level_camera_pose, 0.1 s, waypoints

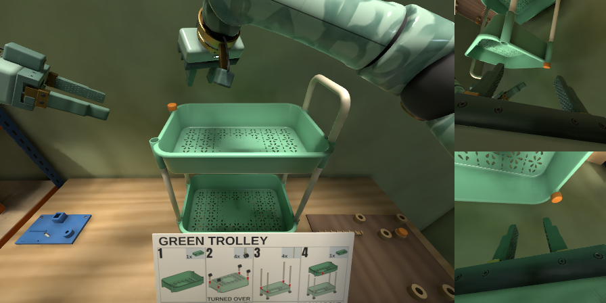R -64 114 428, -35 71 61, -87 0 -50, 43. L -244 128 312, 68 58 45, -55 0 84, 84. Base. Head 0 38. Camera 1418, 0 61 79, 100 0 0
R484528357465571561413500450043 L439532328568558545445500584084 B500500500 E500500

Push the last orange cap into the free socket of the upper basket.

R525516350481572567404500472043 E498501
